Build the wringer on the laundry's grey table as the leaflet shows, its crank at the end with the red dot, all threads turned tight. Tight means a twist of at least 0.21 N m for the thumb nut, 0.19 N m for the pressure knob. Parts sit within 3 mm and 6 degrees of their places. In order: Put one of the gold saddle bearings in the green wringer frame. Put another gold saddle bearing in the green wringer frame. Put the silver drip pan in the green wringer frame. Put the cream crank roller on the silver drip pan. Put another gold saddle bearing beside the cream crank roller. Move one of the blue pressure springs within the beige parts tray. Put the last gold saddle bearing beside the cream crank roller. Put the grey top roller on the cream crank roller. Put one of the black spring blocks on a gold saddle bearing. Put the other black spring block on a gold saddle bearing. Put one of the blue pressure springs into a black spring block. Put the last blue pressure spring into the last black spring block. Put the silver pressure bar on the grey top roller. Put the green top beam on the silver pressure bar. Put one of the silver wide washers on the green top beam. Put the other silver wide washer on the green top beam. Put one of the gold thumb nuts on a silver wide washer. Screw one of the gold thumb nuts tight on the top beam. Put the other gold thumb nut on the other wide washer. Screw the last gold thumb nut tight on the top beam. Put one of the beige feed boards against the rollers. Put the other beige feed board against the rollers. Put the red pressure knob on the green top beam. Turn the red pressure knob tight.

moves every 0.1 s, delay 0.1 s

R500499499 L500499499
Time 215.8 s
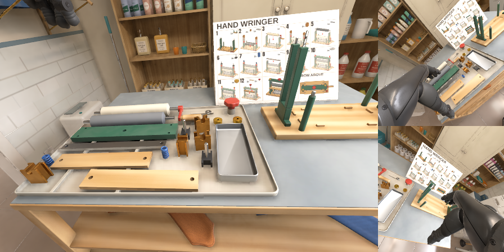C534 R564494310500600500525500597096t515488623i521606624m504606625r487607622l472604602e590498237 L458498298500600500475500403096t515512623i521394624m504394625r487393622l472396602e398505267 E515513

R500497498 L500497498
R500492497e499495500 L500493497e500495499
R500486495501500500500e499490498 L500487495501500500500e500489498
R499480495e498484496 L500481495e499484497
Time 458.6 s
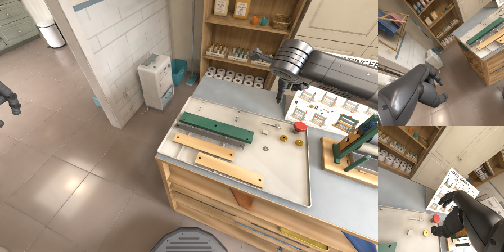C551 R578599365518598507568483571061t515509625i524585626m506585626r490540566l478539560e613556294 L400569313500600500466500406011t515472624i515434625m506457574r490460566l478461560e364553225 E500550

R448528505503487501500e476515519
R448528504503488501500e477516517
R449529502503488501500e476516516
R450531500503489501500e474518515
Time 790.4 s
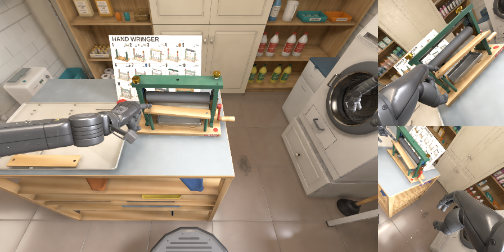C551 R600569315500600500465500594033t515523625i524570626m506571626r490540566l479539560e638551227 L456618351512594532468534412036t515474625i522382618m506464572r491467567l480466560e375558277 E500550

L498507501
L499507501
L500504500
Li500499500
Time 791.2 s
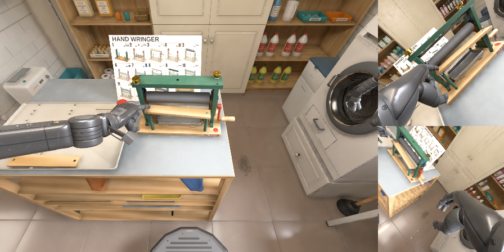C551 R600569315500600500465500594033t515523625i524570626m506571626r490540566l479539560e638551227 L455621351512594532468534412038t515474625i523378616m506464572r491467567l480466560e375560277 E500550

L500500498i500501501
Li499503502
L499499498i499504502
hold
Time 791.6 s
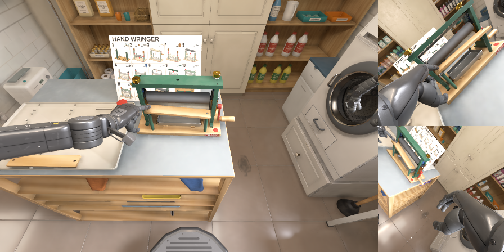C551 R600569315500600500465500594033t515523625i524570626m506571626r490540566l479539560e638551227 L455621350512594532468534412037t515474625i523379617m506464572r491467567l480466560e375560276 E500550

L499500498i500502501
Li501503502
L499500498
L499500498
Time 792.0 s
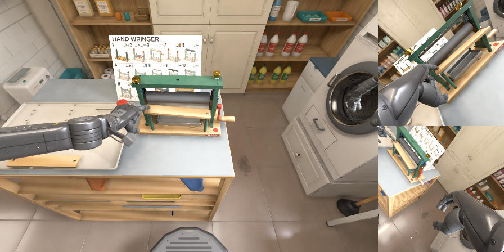C551 R600569315500600500465500594033t515523625i524570626m506571626r490540566l479539560e638551227 L455621350512594532468534412037t515474625i523379617m506464572r491467567l480466560e375560276 E500550

L499500498i501504502
L499500498
L499500498i500504503
L499501498
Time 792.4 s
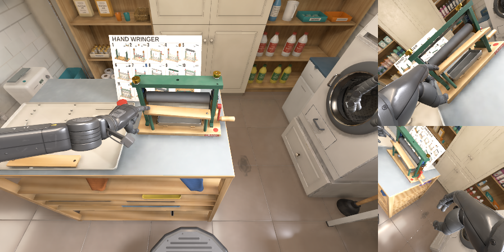C551 R600569315500600500465500594033t515523625i524570626m506571626r490540566l479539560e638551227 L454621349512594532468534412036t515474625i523381618m506464572r491467567l480466560e374560276 E500550

L499501498i499503502
L499501498i499502501
Li499499499
Li499498499
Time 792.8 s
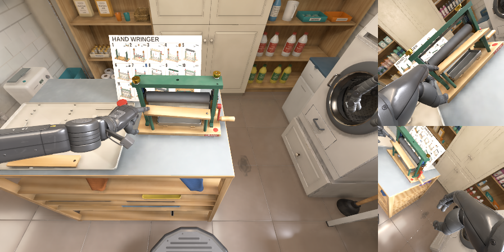C551 R600569315500600500465500594033t515523625i524570626m506571626r490540566l479539560e638551227 L454621348512594532468534412036t515474625i522381618m506464572r491467567l480466560e374560275 E500550

Li500498499
hold
Li501501501
L500495497
L500488493
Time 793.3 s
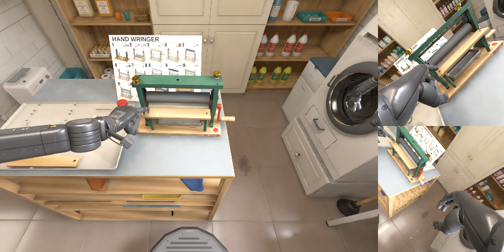C551 R600569315500600500465500594033t515523625i524570626m506571626r490540566l479539560e638551227 L454621348512594532468534412037t515474625i523380617m506464572r491467567l480466560e374560275 E500550

L499482489
L499480488
L499485490
L499492495
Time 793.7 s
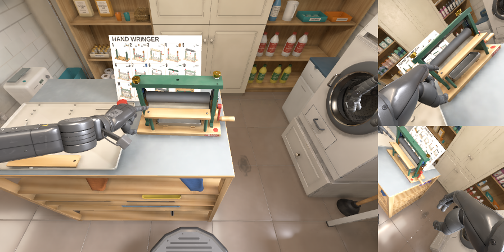C551 R600569315500600500465500594033t515523625i524570626m506571626r490540566l479539560e638551227 L454615344512594532468534412037t515474625i523380617m506464572r491467567l480466560e372557272 E500550

hold
hold
hold
Lt501523501i499505503m500499506
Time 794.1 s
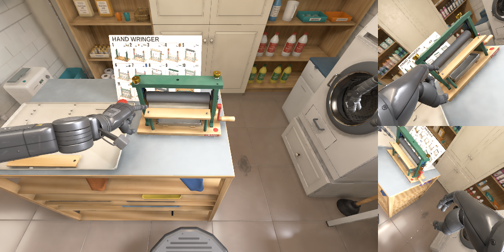C551 R600569315500600500465500594033t515523625i524570626m506571626r490540566l479539560e638551227 L454613343512594532468534412037t515474625i523380617m506464572r491467567l480466560e372557271 E500550

Lt502524501i499509505
L500499500t502522500i500509504m500498506
Lt500516498i501510504m500498506
Lt499513498i501510503m500498506
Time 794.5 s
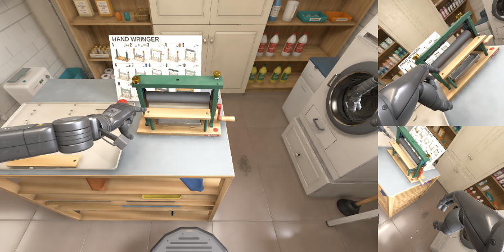C551 R600569315500600500465500594033t515523625i524570626m506571626r490540566l479539560e638551227 L454613343512594532468534412056t517498626i522391623m506463579r491467567l480466560e372557271 E500550

Lt499510498i501510503m500498506
Lt499508499i500510503m500497506
Lt499506498i499510502m499497506
Li499510502m499497506
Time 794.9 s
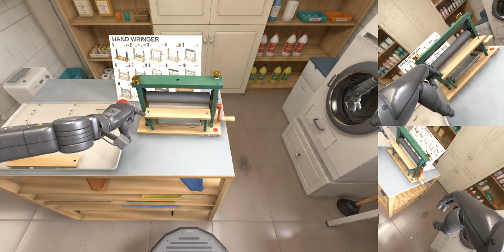C551 R600569315500600500465500594033t515523625i524570626m506571626r490540566l479539560e638551227 L454613343512594532468534412063t515511623i523407628m506460587r491467567l480466560e372557271 E500550

Li499510501m500496506
Li500508501m500496506
Lt500501500i500501500m500496506
Lt500500501m500495506
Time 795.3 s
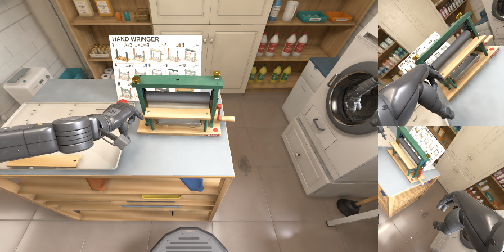C551 R600569315500600500465500594033t515523625i524570626m506571626r490540566l479539560e638551227 L454613343512594532468534412060t515513622i522420629m505455595r491467567l480466560e372557271 E500550

L491501499499499500500i500498500m500495506e498496495
L476504495496497501500t501500500m499496505e491492483
L459507492494495502500m499498504
L448509490492494502500t500501500i501500500m500499503
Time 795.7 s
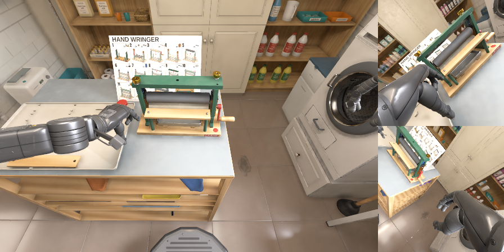C551 R600570315500600500465500594033t515523625i524570626m506571626r490540566l479539560e638551227 L446615341510595528470530409064t515514622i522418629m505450602r491467567l480466560e369555266 E500550

L444509489492494502500i500501500m500499503
L443509489492494502500m500499503
L443510488491494503500i500502500m500499503
L442510489491493503500i500502500m500499503
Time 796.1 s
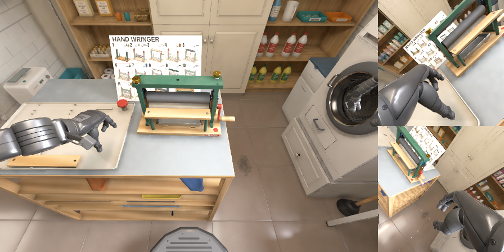C551 R600569315500600500465500594033t515523625i524570626m506571626r490540566l479539560e638551227 L427618337506598520476521405065t515514622i522419629m505449606r491467567l480466560e365554254 E500550

L443510489491493502500i500502500m500499503
L443510489491493502500i500502500m500499503
L443510489491494501500i500502500m500499503
L443510489491494501500m500499503
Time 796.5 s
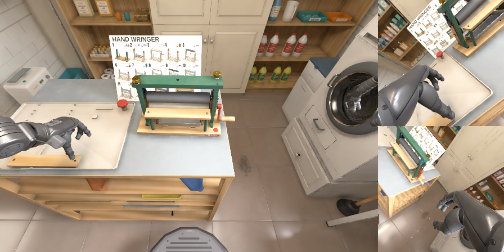C551 R600569315500600500465500594033t515523625i524570626m506571626r490540566l479539560e638551227 L405622332502600508485508401064t515514622i522422629m505448610r491467567l480466560e363554240 E500550

L443510490491494501500m500499503
L443510490491494502500i500501500m500498503
L443510489490494501500m500498503
L443510489491493501500m500498503
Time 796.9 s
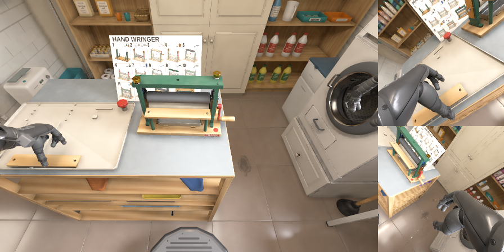C551 R600569315500600500465500594033t515523625i524570626m506571626r490540566l479539560e638551228 L383627327500600496493496400064t515514622i522423629m505446614r491467567l480466560e363553233 E500550

L451514491492494501500m500498503
L465521494494496501500m500498503
L481521497
L493512499m500498502
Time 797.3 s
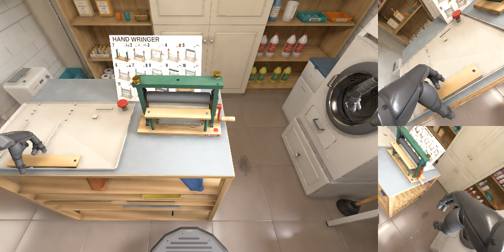C551 R600569315500600500465500594033t515523625i524570626m506571626r490540566l479539560e638551228 L365633323501599486500486401066t515514622i522424629m505443617r491467567l480466560e363553233 E500550

L499503501m500498502
Lm500498502
Lm500499502
Lm500499502
Lm500499502
L501499501m500498502
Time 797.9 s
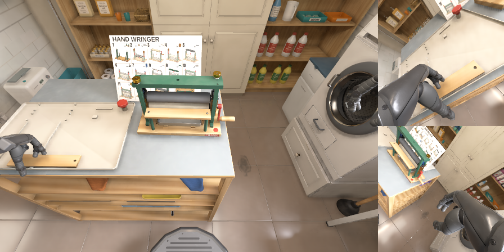C551 R600569315500600500465500594033t515523625i524570626m506571626r490540566l479539560e638551228 L364635323500599486500486401067t515514622i522424629m505440622r491467567l480466560e363553234 E500550

Lm500498502
L501499501m500498502
Lm500498502
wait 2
L501509497
L501517494500499500500
L501519494
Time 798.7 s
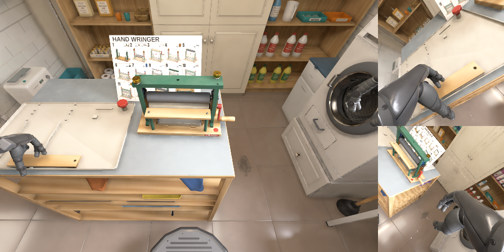C551 R600569315500600500465500594033t515523625i524570626m506571626r490540566l479539560e638551228 L365636323500599486500486401069t515514622i522424629m504437625r491467567l480466560e363553234 E500550

L500513498
L500506500
L500506500
L500506504498500500500i500499500
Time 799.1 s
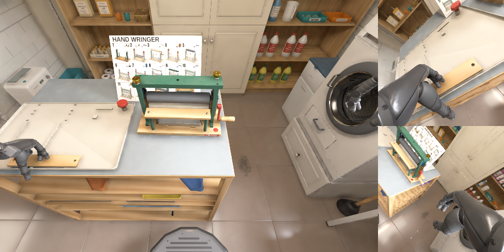C551 R600569315500600500465500594033t515523625i524570626m506571626r490540566l479539560e638551228 L365640322500599488501488401068t515514622i522425629m504437625r491467567l480466560e363554235 E500550

L500506509
L499506512
L499505512
L499505509
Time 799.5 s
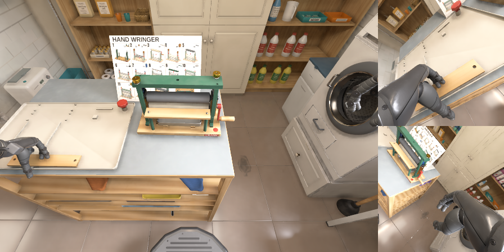C551 R600569315500600500465500594033t515523625i524570626m506571626r490540566l479539560e638551228 L365641325501599487501487401064t515514622i521433629m504437625r491467567l480466560e363554238 E500550

L500504504i500495500
L499499501
L499493501
L499490509502500501500
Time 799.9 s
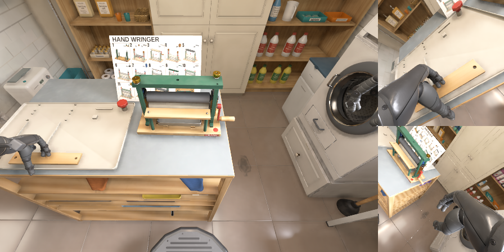C551 R600569315500600500465500594033t515523625i524570626m506571626r490540566l479539560e638551228 L365640326500599486501486401065t515514622i521431628m504437625r491467567l480466560e363554240 E500550

L501490519506500502500
L502495526508500503500
L502499527509501504500
L501501519
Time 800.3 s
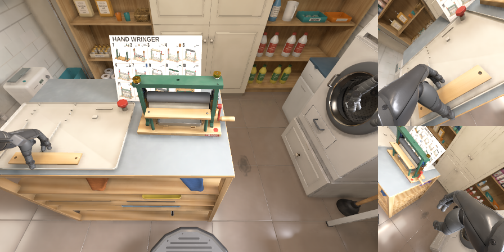C551 R600569315500600500465500594033t515523625i524570626m506571626r490540566l479539560e638551228 L365638334498600494501494400066t515514622i521429628m504437625r491467567l480466560e364555243 E500550

L501500509503500501500
hold
hold
hold
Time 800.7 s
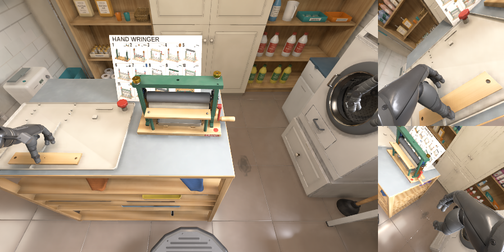C551 R600569315500600500465500594033t515523625i524570626m506571626r490540566l479539560e638551227 L365638337496600498501498400066t515514622i521429628m504437625r491467567l480466560e364555244 E500550

L500500500
hold
L499501500
hold
hold
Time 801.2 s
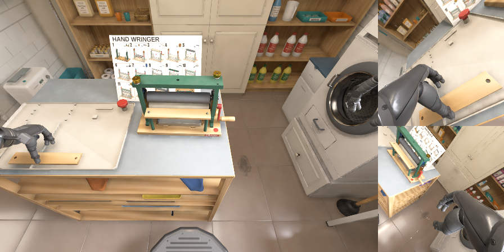C551 R600569315500600500465500594033t515523625i524570626m506571626r490540566l479539560e638551227 L365638337496600498501498400066t515514622i521429628m504437625r491467567l480466560e364555244 E500550

hold
L500499500
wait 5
L501499501
hold
hold
Li500501499
hold
L500499501i500502499
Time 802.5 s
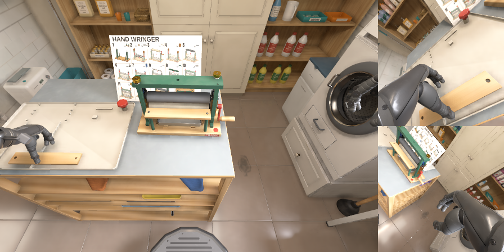C551 R600569315500600500465500594033t515523625i524570626m506571626r490540566l479539560e638551227 L365638337496600498501498400066t515514622i521430628m504437625r491467567l480466560e364555244 E500550

Li500504499
Li500504499
Li500504499
Li500503499
Li500503499
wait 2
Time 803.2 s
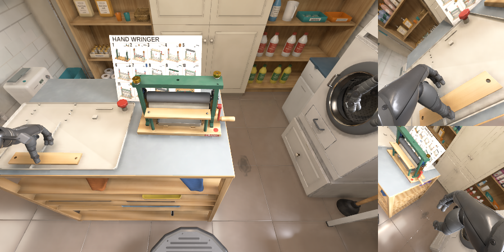C551 R600569315500600500465500594033t515523625i524570626m506571626r490540566l479539560e638551227 L365638337496600498501498400062t515514622i521436626m504437625r491467567l480466560e364555244 E500550

L501485500
L500472500501500500500
L499472498507500499500
L498485495512500497500
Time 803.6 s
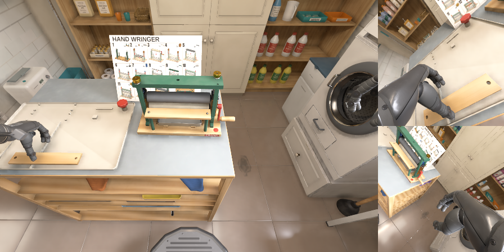C551 R600569315500600500465500594033t515523625i524570626m506571626r490540566l479539560e638551227 L365631337496600499501499400062t515514622i521437626m504437625r491467567l480466560e363554242 E500550

L499504494512500497500
L499515497508500498500
L500515499504500499500
hold
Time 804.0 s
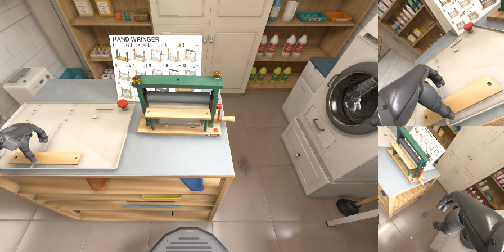C551 R600569315500600500465500594033t515523625i524570626m506571626r490540566l479539560e638551228 L364633336499599513501513401062t515514622i521437626m504437625r491467567l480466560e363554236 E500550

hold
hold
hold
L499511502
L498521502
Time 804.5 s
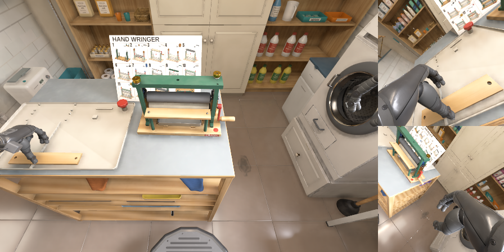C551 R600569315500600500465500594033t515523625i524570626m506571626r490540566l479539560e638551228 L364634336499599514501514401062t515514622i521437626m504437625r491467567l480466560e363554237 E500550

L499523502
L499515501
L500507501
L500502501500500500500
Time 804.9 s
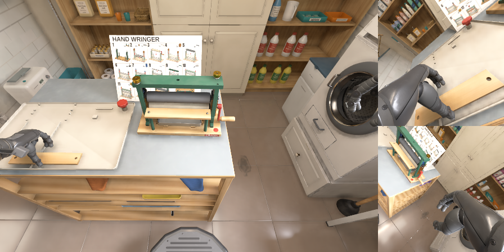C551 R600569315500600500465500594033t515523625i524570626m506571626r490540566l479539560e638551227 L364641336500599514501514401062t515514622i521437626m504437625r491467567l480466560e363555240 E500550

L501500504
L501500506
L500500508
L500500508
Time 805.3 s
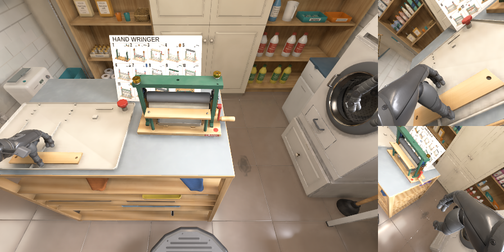C551 R600569315500600500465500594033t515523625i524570626m506571626r490540566l479539560e638551228 L364642337500599514501514401062t515514622i521437626m504437625r491467567l480466560e363555241 E500550

L499500506t500499501
L500499503t500499500
L500494501
L501488500
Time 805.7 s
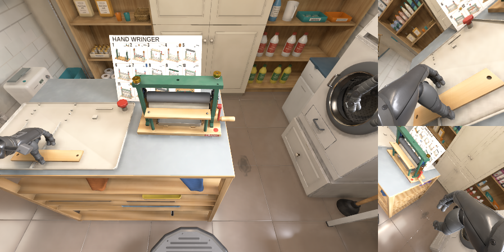C551 R600569315500600500465500594033t515523625i524570626m506571626r490540566l479539560e638551227 L364642339500599514501514401061t515514622i521437626m504437625r491467567l480466560e364556243 E500550

L501486499497500501500
L502489498492500502500
L503493498489500502500
L503498497488500503500
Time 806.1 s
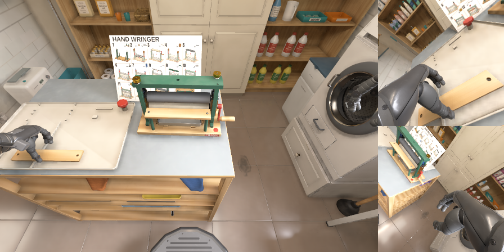C551 R600569315500600500465500594033t515523625i524570626m506571626r490540566l479539560e638551228 L364637338498600508501508400061t515513622i521437626m504437625r491467567l480466560e363555242 E500550

L502500498492500502500
L501500500496500501500
hold
hold
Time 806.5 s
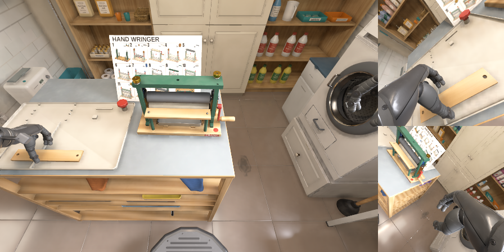C551 R600569315500600500465500594033t515523625i524570626m506571626r490540566l479539560e638551227 L365637337496600498501498400061t515513622i521437626m504437625r491467567l480466560e364555243 E500550

L501508502t500501500
L501517504
L501522504
L500519503
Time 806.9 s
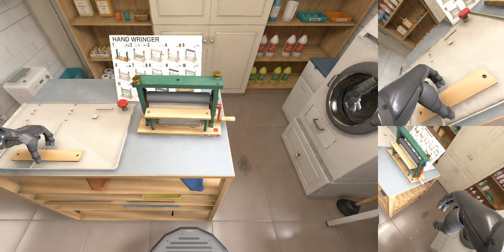C551 R600569315500600500465500594033t515523625i524570626m506571626r490540566l479539560e638551228 L365640337496600498501498400062t515514622i521437626m504437625r491467567l480466560e364556245 E500550

L500512501
hold
L500501499500501501500i500499500
Li500498500
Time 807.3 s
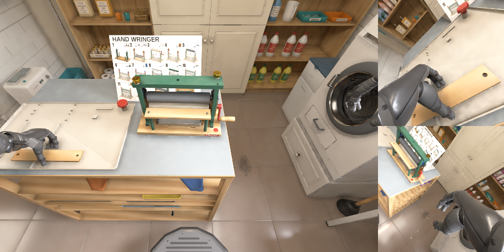C551 R600569315500600500465500594033t515523625i524570626m506571626r490540566l479539560e638551227 L365645338496600499501499400062t515514622i521437625m504437625r491467567l480466560e364557248 E500550

Li500498500
Lt499488502i500499500m500509496
Lt498485503i500505500
L500501500t498485502i500509497m500509496
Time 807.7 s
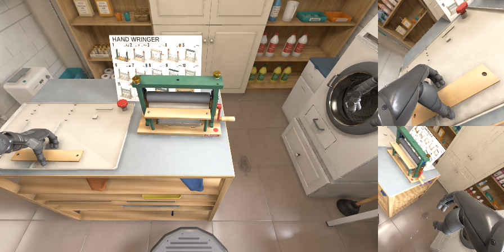C551 R600569315500600500465500594033t515523625i524570626m506571626r490540566l479539560e638551227 L365645338496600499500499400059t515512623i521436625m504439624r491467567l480466560e364557248 E500550

Lt500485500i500509497m500508497
Lt499483500
Lt500478500i500504499m500508496
Lt500472499i500506498m500509496
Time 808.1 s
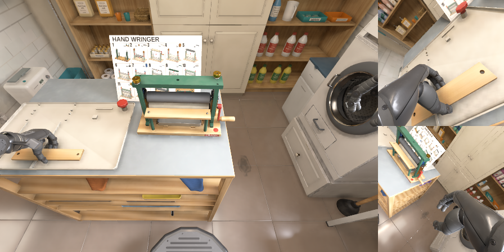C551 R600569315500600500465500594033t515523625i524570626m506571626r490540566l479539560e638551227 L365645338495600498500498400043t514501624i521443623m504444622r491467567l480466560e364557248 E500550

Lt499472499m501509495
Lt498474499
Lt497474499i499508497
hold
